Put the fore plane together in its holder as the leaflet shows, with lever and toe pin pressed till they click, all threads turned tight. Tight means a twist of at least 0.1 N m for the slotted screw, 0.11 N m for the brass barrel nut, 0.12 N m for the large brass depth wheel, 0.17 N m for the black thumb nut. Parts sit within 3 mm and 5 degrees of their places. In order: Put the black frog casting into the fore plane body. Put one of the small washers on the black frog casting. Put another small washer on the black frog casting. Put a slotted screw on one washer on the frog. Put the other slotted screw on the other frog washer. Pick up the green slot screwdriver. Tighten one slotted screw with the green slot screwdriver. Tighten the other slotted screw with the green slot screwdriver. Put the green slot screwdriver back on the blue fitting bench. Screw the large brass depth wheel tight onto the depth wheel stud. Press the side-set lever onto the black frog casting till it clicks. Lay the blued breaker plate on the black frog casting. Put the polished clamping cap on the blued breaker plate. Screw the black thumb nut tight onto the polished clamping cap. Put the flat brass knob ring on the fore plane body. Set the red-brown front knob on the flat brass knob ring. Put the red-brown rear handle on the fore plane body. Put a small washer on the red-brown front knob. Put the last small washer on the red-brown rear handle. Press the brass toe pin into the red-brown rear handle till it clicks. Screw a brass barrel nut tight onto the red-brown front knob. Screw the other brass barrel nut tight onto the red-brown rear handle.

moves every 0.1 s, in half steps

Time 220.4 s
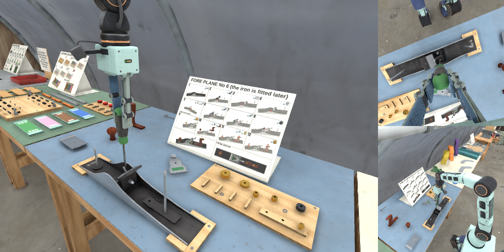C524 R459552378500600500419500559031e390451333

R494500501500390500500
R496502500502432500500
R498502500502474500500
R498506500
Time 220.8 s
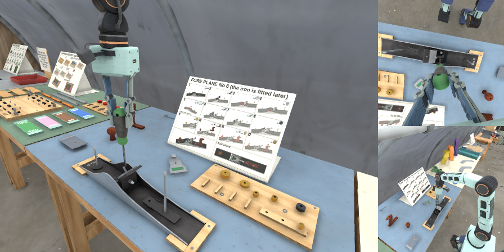C524 R458553378500600500402500520031e391451331

R500510500
hold
hold
R500500500
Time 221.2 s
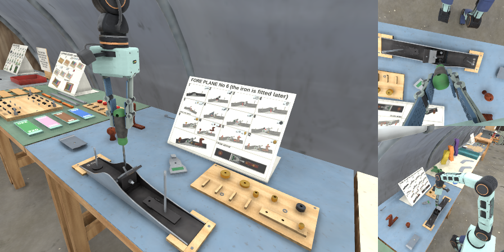C524 R458553378500600500402500520031e391451331

R500496500
hold
hold
R500504500
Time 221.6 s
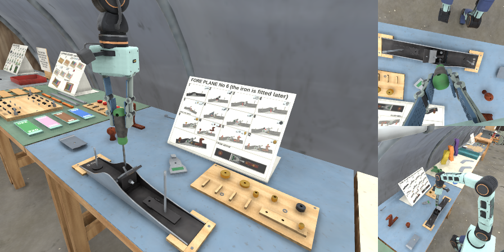C524 R458553378500600500402500520031e391451331

R500510500
hold
hold
R500500500
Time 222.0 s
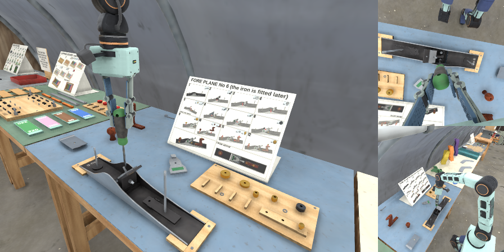C524 R458553378500600500402500520031e391451331

R500496500
R500494498
R500498498
R500506498
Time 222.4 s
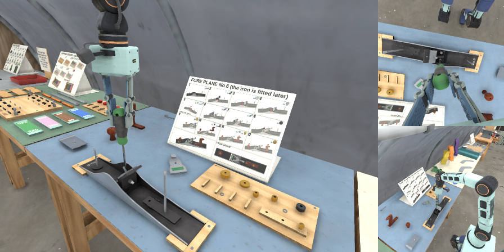C524 R458553378500600500402500520031e391450331

R500510500498498500500
R500508500
hold
hold
R500500498
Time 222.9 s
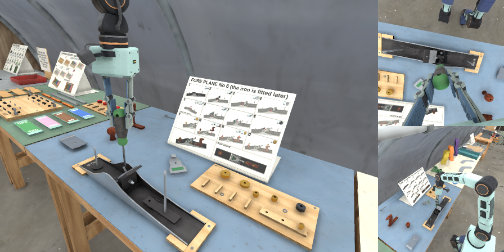C524 R458553378500600500402500519031e391451331

R500496500
hold
hold
R500506500
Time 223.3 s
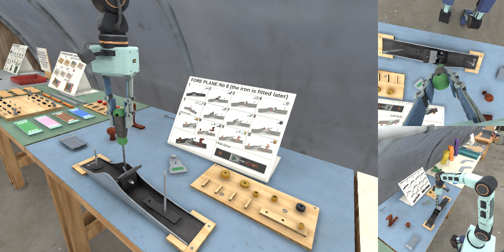C524 R458553378500600499402500519031e391451331

R500510500
hold
hold
R500500500
R500494500
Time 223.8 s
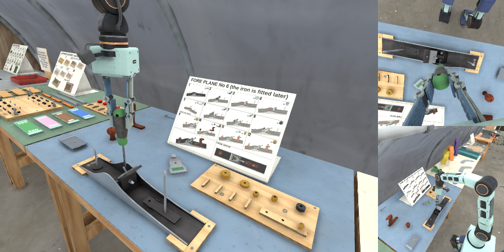C524 R458553378500600499402500519031e391451331

R500494502
R502500504
R502508504
R500510502
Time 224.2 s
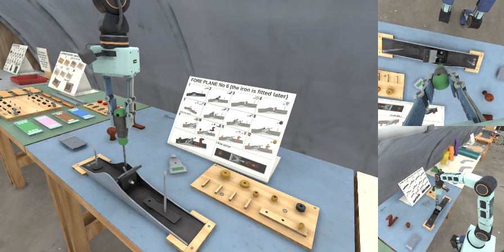C524 R458553379500600500402500519031e391451332

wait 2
R500508500
hold
R500506500
R500500500
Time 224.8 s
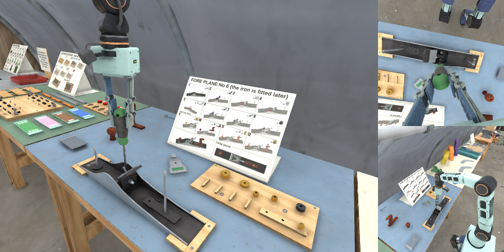C524 R458553379500600499402500519031e391451332

R498494500
R498494498
R500500498
R500508498
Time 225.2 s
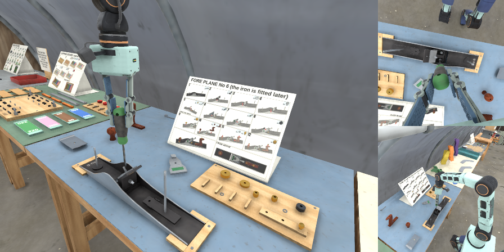C524 R458553379500600500402500519031e391451331

R500510500
R500506500
hold
hold
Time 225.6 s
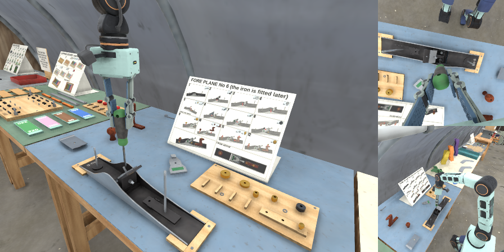C524 R458554379500600500402500519031e391451332

R504504498500544500500e493502509
R506504499500588500500
R506504499498604500500
R506504497498606500500
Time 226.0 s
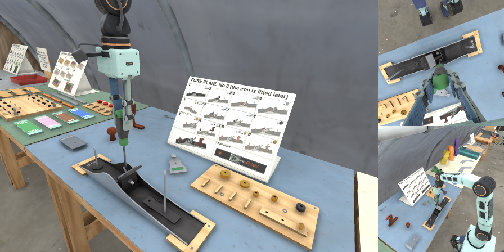C524 R459554378500600500425500566031e390451334

R505504495500604500500
R505504495500604500500
R503504494498606500500
R503504494498606500500
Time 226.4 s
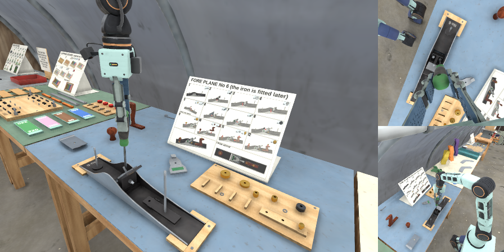C524 R460554377500600500494500600031e389452336

R501504492500604500500
R499504492500606500500
R499504494498604500500
R497504496498606502500
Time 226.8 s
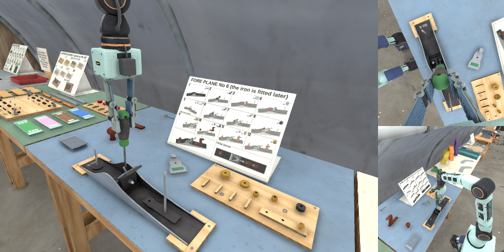C524 R460554375500600500573500568031e387452337

R497504496500604502500e486502516
R495504495500604500500
R492504499498604500500
R494504499498596500500
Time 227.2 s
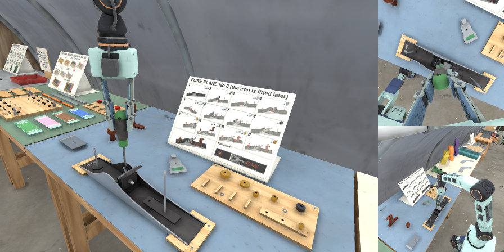C524 R458554374500600500600500496031e384452340

R498498500500558502500
R500492500500510500500
R504490502500450500500
R506492503502404500500
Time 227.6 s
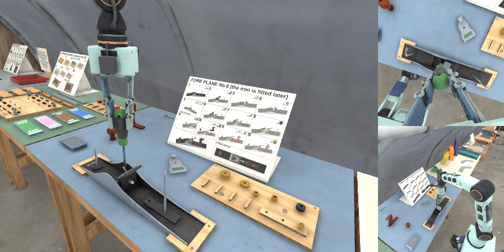C524 R459552375500600500600500508031e384452340

R508498503502386500500
R505500505502386498500
R503498506500386498500
R503498506500384498500
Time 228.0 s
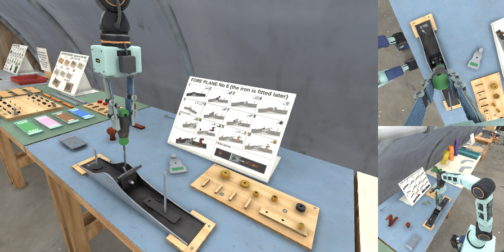C524 R460552376500600500558500582031e387452337

R501500508502384500500
R499500508502384500500
R499500508500386498500
R497500506500384498500
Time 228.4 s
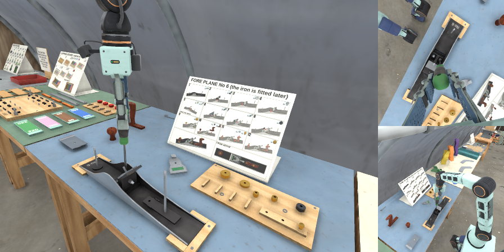C524 R460552378500600500474500597031e389451335

R495500505500382500500
R493500505500382500500
R492500503502384500500
R492500501502392500500
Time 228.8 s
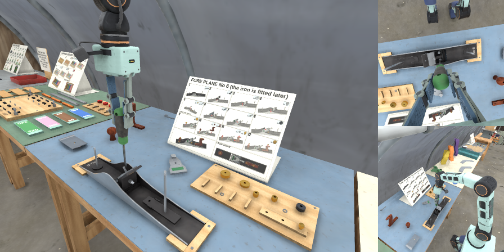C524 R458553378500600500408500540031e390451332

R496502500500430500500
R498502502500474500500
R500506500
R500510500
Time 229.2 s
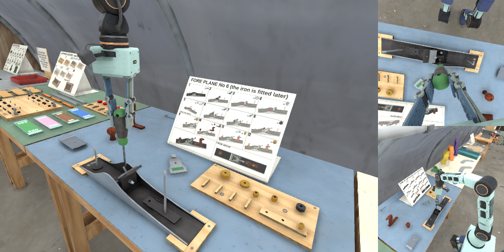C524 R458554378500600500402500520031e391451332

R500508500500500500500
hold
hold
R502504500500544500500
R506504499500588500500
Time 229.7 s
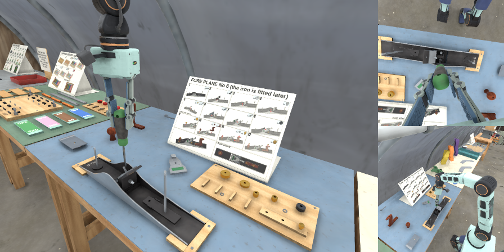C524 R458554378500600500405500532031e391451332

R506504499500604500500
R506504497498606500500e492504519
R504504497498606500500
R505504495498606500500
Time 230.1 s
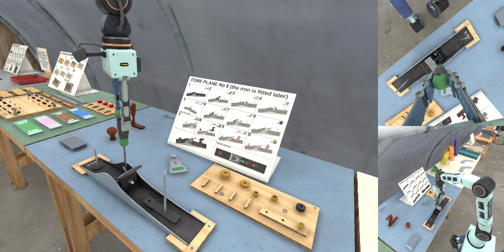C524 R459554378500600500456500590031e390452335

R503504492500604500500
R503504492500604500500
R501504494498604500500
R499504494498606502500
